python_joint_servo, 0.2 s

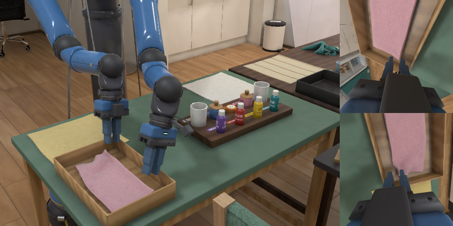R joints -44 44 58 -11 -89 -3, 573 203 840, 29 1 -96, 69 -69 20, 20. L joints 17 39 64 16 -84 -149, 715 349 837, 39 -17 -90, -65 65 -40, 20. Torso joints 598. Base. Camera 1574 512 1458, -88 -11 -46, -12 99 -1
right.servo_j([-0.772, 0.763, 1.010, -0.198, -1.548, -0.057])
right.gripper.move(0.020)
left.servo_j([0.303, 0.677, 1.124, 0.285, -1.462, -2.607])
left.gripper.move(0.020)
torso.move(0.598)
base.move(0.000, 0.000, 0.000)

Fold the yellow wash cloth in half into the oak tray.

right.servo_j([-0.772, 0.762, 1.003, -0.198, -1.539, -0.055])
left.servo_j([0.303, 0.676, 1.119, 0.285, -1.457, -2.609])
torso.move(0.606)
